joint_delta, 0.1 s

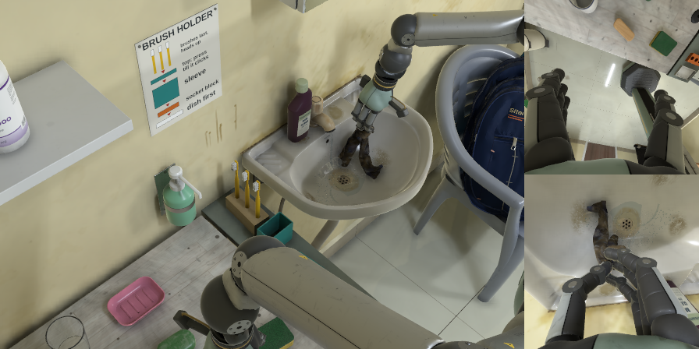R joints 88 57 -99 84 -69 -2 40, 599 -396 142, 17 5 -98, 22 97 9, 0, tips 0 -8 145, 23 -1 145, 0 9 149, -23 -5 144. L joints -18 133 9 109 -62 33 -142, 460 446 339, 0 0 -100, 0 -100 0, 126, tips 0 76 145, 23 -74 147, 0 -74 147, -23 -74 147. Torso joints 859. Base. Camera 233 755 1259, 34 -57 -75, -85 -53 1

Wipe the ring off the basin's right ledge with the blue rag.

R500499500499498501500501t500506497i500501500m500489496r500501500
